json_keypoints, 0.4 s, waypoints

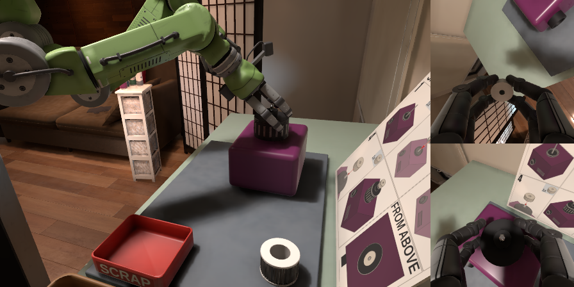R 661 252 167, 60 30 -74, 45 -89 0, 47, tips 18 -35 146, 18 28 145, -18 44 146, -18 -44 147. L 514 443 225, 45 40 -80, -59 -53 -60, 11, tips 19 13 145, 18 -14 145, -18 -13 145, -18 13 145. Base. Camera 705 -377 382, -26 87 -42, 96 27 -4
{"right": {"points": [589.1, 215.3, 255.3, 646.2, 281.8, 166.7, 676.6, 221.6, 166.7], "thumb": [18.4, -35.4, 146.3], "index": [18.4, 27.9, 145.5], "middle": [-18.4, 44.2, 146.5], "ring": [-18.4, -44.2, 146.7]}, "left": {"points": [459.7, 395.5, 321.1, 505.0, 434.8, 216.0, 523.4, 451.4, 234.7], "thumb": [18.5, 13.1, 144.9], "index": [18.4, -13.9, 144.9], "middle": [-18.4, -13.4, 144.9], "ring": [-18.4, 12.9, 145.1]}, "base": [0.0, 0.0, 0.000]}

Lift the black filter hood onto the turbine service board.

{"right": {"points": [587.4, 213.7, 311.3, 641.5, 286.6, 222.8, 678.3, 213.0, 222.8], "thumb": [18.4, -39.1, 146.6], "index": [18.4, 39.3, 146.7], "middle": [-18.4, 34.9, 146.5], "ring": [-18.4, -35.3, 146.7]}, "left": {"points": [459.6, 395.4, 321.3, 508.2, 437.6, 219.5, 520.1, 448.2, 231.5], "thumb": [17.0, 1.0, 139.8], "index": [21.4, 6.0, 135.9], "middle": [-15.4, 4.6, 136.9], "ring": [-15.4, -8.2, 135.1]}, "base": [-0.1, 0.0, 0.000]}
